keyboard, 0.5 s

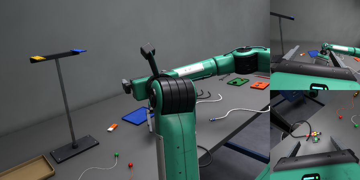R 86 437 750, 4 71 -71, -100 0 -6, 110. L 14 175 585, -22 10 97, 97 -8 23, 110. Camera 1351, -3 33 94, 100 9 0

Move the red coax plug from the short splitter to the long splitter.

R> d1 f2 s3 x40
